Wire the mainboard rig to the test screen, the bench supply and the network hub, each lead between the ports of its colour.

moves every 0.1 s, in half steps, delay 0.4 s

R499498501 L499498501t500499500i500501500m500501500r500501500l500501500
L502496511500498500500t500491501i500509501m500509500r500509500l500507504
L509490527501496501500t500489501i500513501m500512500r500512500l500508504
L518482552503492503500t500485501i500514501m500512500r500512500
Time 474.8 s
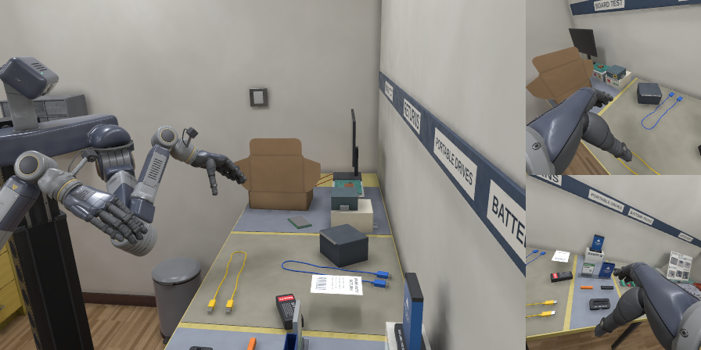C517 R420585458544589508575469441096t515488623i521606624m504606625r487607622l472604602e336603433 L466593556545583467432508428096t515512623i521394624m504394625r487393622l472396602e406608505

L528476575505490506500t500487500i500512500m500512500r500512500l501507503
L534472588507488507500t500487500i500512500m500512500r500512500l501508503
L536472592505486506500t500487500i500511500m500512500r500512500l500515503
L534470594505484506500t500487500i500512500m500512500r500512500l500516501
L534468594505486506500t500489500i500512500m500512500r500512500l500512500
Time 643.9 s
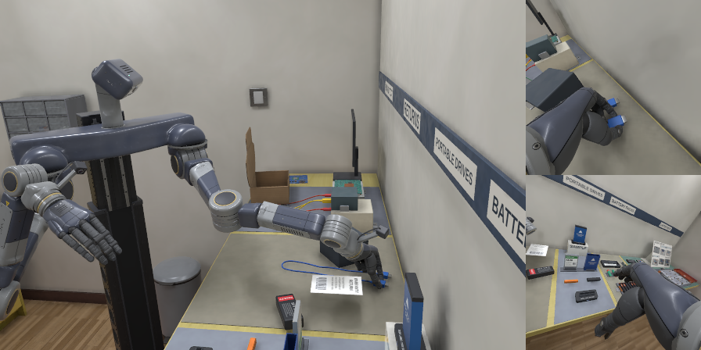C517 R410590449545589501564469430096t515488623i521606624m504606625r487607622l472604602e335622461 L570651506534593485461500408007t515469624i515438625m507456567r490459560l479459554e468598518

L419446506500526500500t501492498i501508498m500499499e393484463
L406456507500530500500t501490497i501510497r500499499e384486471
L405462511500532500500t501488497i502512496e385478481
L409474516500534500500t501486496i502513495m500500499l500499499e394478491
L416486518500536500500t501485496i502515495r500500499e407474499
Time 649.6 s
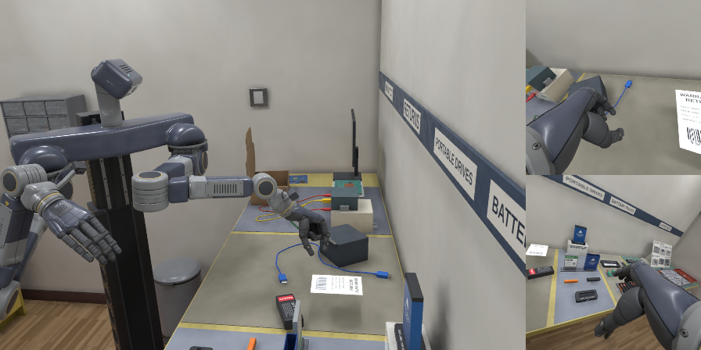C517 R410590449545589501564469430096t515488623i521606624m504606625r487607622l472604602e335622462 L533631519520593468416500446017t515476624i515431626m506457574r490460566l478461560e424579507

L569508502499464499500e576526509
L569510502499464499500e581526515
L569514499500464500500e588524522
L568526497499466499500e591518528
L565544497499470499500
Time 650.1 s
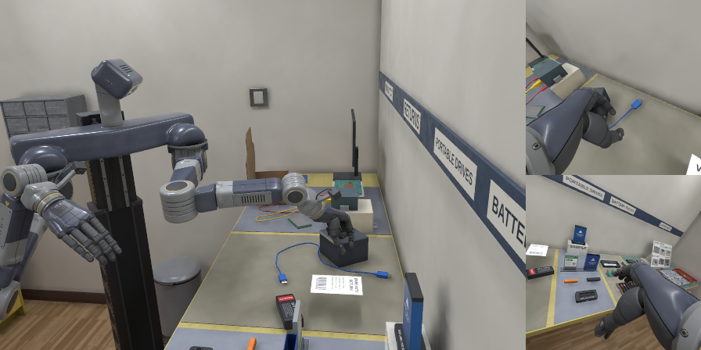C517 R410590449545589501564469430096t515488623i521606624m504606625r487607622l472604602e334622462 L551631518528593476436500423017t515476624i515431626m506457574r490460566l478461560e439586507

L548550496499480499500
L523546498499492499500
L506530497
hold
L499500499
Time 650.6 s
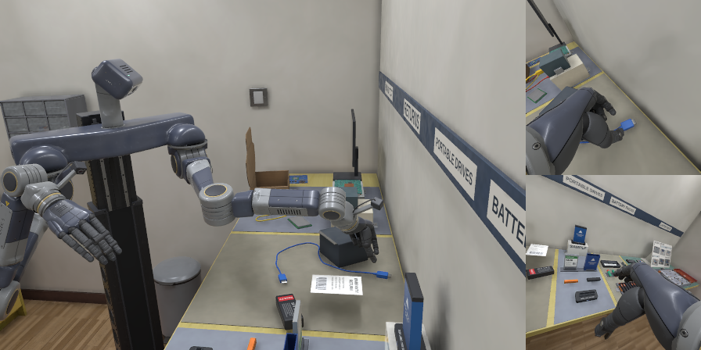C517 R410590449545589501564469430096t515488623i521606624m504606625r487607622l472604602e334622462 L570639518535593487463501407017t515476624i515431626m506457574r490460566l478461560e462592514

hold
hold
hold
hold
hold
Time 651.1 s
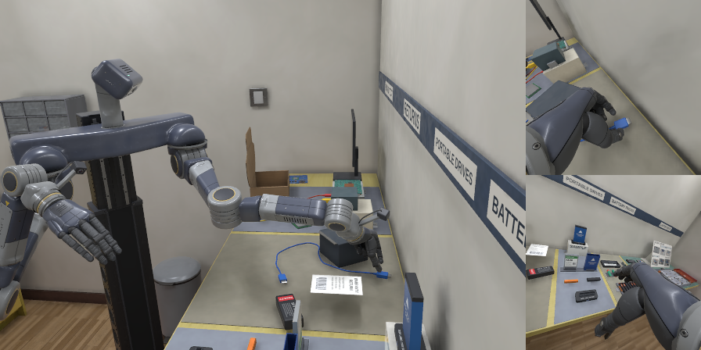C517 R410590449545589501564469430096t515488623i521606624m504606625r487607622l472604602e334622461 L572644517535593487465500406017t515476624i515431626m506457574r490460566l478461560e467595517

L497498503
L496496501
hold
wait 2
L500502503
L503508503
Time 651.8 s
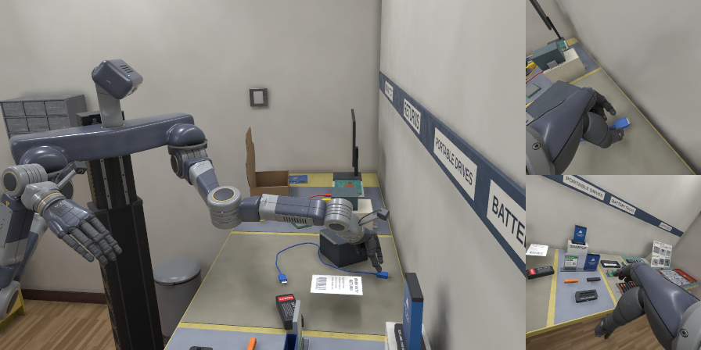C517 R410590449545589501564469430096t515488623i521606624m504606625r487607622l472604602e334622461 L572644517535593487465500406017t515476624i515431626m506457574r490460566l478461560e467595517

L507514502500502500500
L508520500
L506524500
L501524501
L501516501
L500510503
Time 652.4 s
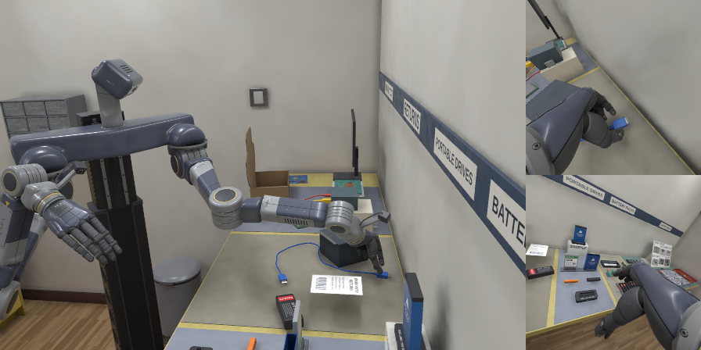C517 R410590449545589501564469430096t515488623i521606624m504606625r487607622l472604602e334622461 L573647517535593487464500407017t515476624i515431626m506457574r490460566l478461560e468596517

hold
hold
Lt499500500
hold
Lt499495500i500506500
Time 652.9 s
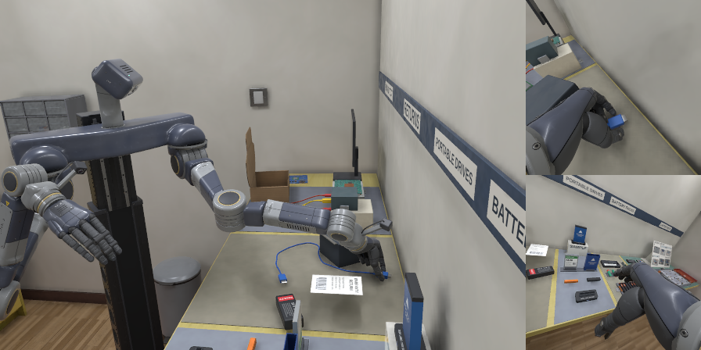C517 R410590449545589501564469430096t515488623i521606624m504606625r487607622l472604602e334622461 L574651517535593487464500407017t516476624i515431626m506457574r490460566l478461560e470599519

hold
Li500506500
Lt500495500i501506500
Lt500495500i501506500
Lt500495500i501507500
Lt499496499i500504499
Lt500492497i501507497m500500499r500500499l501500499
Lt500488496i501511496m500500497r500500497l501500497
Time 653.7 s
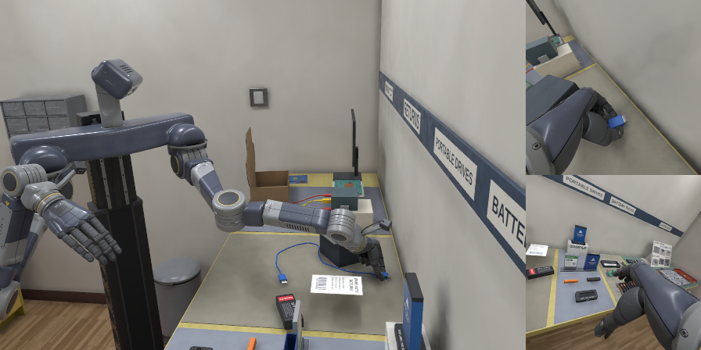C517 R410590449545589501564469430096t515488623i521606624m504606625r487607622l472604602e334622462 L574651517535593486464500407011t516472625i515437626m506457574r490460566l478461560e470599519

Lt500491498i501507498
Lt500494499i501504499m500500497r500500497
Lm500500497r500500497l500500498
Lm500500497
L499500501m500500497r500499498l500499498
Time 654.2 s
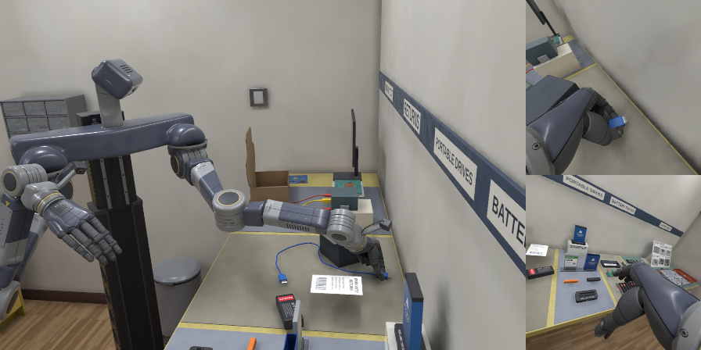C517 R410590449545589501564469430096t515488623i521606624m504606625r487607622l472604602e334622462 L574651517535593486464500407008t516471625i516440625m506456573r490460565l479461559e470599519

hold
L499498501t500491498i501507498r500499499
L499492501i501508498m500500498r500499498l500499498
L499482501500502500500t500490497i501509497m500499498
L499466501m500500497r500499498e499478493
L491450502500500500500t501491498m500499498r500499498l500499499
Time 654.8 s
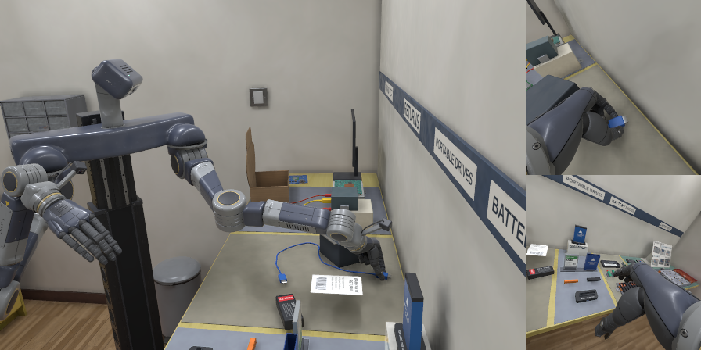C517 R410590449545589501564469430096t515488623i521606624m504606625r487607622l472604602e335622461 L574651517535593486464500407008t516471625i516439626m506456568r490459560l479460555e470599519

L476434500500498500500
L456426499500496500500
L435426497500494500500e443468468
L422430498500492500500t501490497i501509497m500500499l501500499
L419434501500492500500t501488497i501511497r499499499
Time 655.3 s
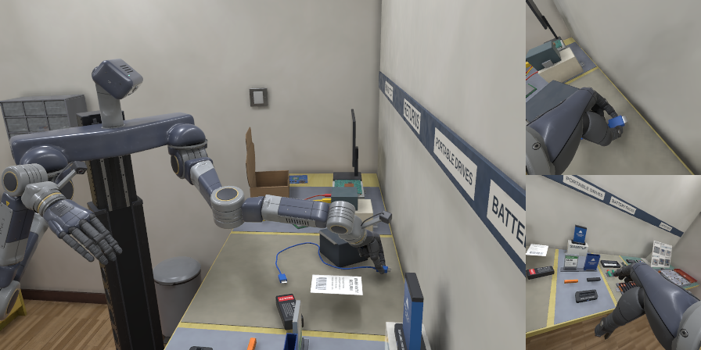C517 R410590449545589501564469430096t515488623i521606624m504606625r487607622l472604602e335622461 L573645517535593486463500407008t515470624i516440626m506456565r490458558l478459553e468595517

L420436511500492497500t502486496i502513496l500500499
L423436522500490497500t502485496i503515495m500500499e431478484
L423440535499490499500t502483495i503517494r500500499e435476489
L426444546497490497500t502482494i503518493e437484493
L429448559497488494500e441490497
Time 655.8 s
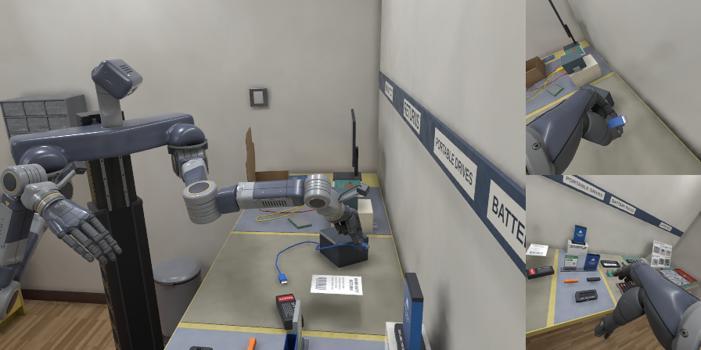C517 R410590449545589501564469430096t515488623i521606624m504606625r487607622l472604602e334622462 L556625516536593488468500405008t515470624i515440626m506455564r490457557l479458552e451587509

L435454568497488494500e446490500
L443460577499488493500e456492502
L451464583499486493500e470494503
L462468589497486494500t502485496i502515495e482492501
L473474595499484496500t502483495i502517494e499488499
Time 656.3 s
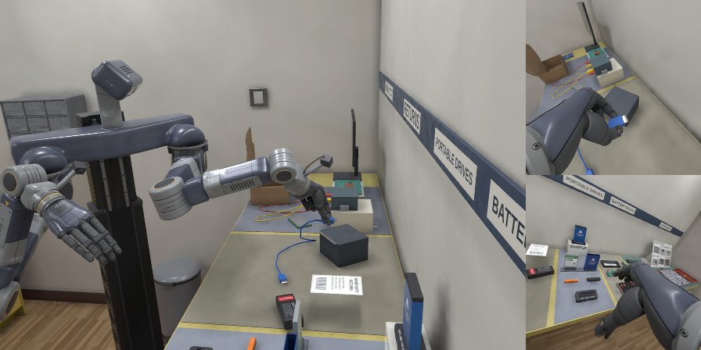C517 R410590449545589501564469430096t515488623i521606624m504606625r487607622l472604602e335622461 L535609527541591489477499403007t516470624i516440626m506455563r490457556l478458551e432583506

L483480600500482497500t502482494e523490498
L494482603502482496500t502484496i503515495e538492497
L504488602502482496500t501490498i502510497e550486498
L512494602503480497500t501492498i501509497e565486500
L515496603501480499500t501490498i501510497e576486503
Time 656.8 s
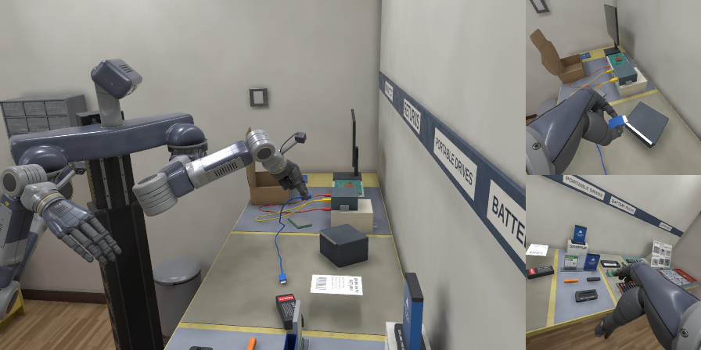C517 R410590449545589501564469430096t515488623i521606624m504606625r487607622l472604602e334622462 L523600550547588493490497401008t516470624i515440626m506455563r490457556l478458551e424579507

L515496603501482499500t501491497i501509497e582486509
L515498603503482497500m500500501e581486515
L518498603503482497500t501490497e584482521
L520500601501484499500t501488497i502511497
L521504600500488500500t501486497i502513496
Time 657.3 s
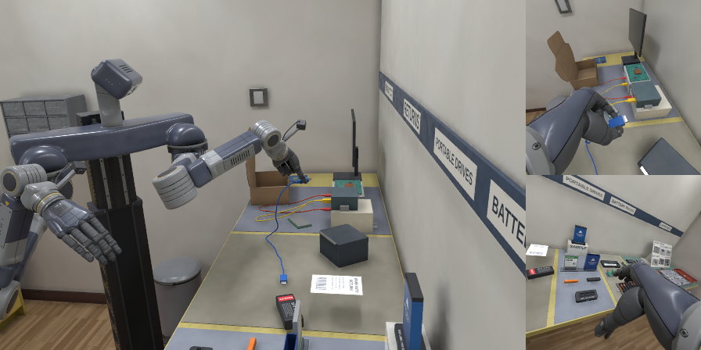C517 R410590449545589501564469430096t515488623i521606624m504606625r487607622l472604602e334622462 L525596581550587503509498400008t516471625i515440626m506455563r490457556l478458551e444574507

L522508601501490501500t501485496i502515495m500500499e587478545
L524510600500492503500t501484495i503517494
L525512599500496503500t501482494i503519493
L525516599501500504500
L528520599500500506500e573482574
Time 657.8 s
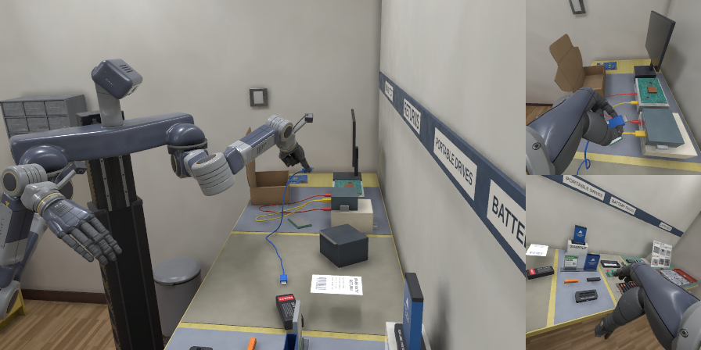C517 R410590449545589501564469430096t515488623i521606624m504606625r487607622l472604602e334622462 L530597606549586511523499403008t516470624i516439626m506455564r490457556l478458551e464569514

L530522598498502507500
L530524595498504507500
L530526595500504506500
L528528596500506506500e547498590
L524530594498508504500
